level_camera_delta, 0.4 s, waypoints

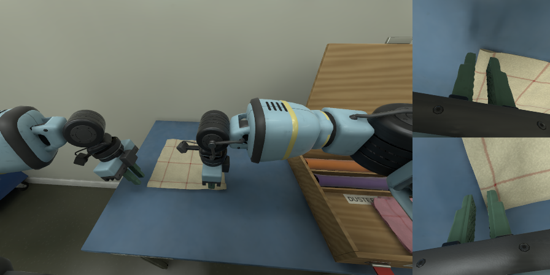R 18 398 232, 1 100 0, 8 0 100, 16. L -221 396 244, 26 96 -3, 8 1 100, 15. Base. Head 5 42. Camera 450, 0 67 74, 100 0 0

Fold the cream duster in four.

R504507518498498500515 L529506514499499515512 B500500500 E500500
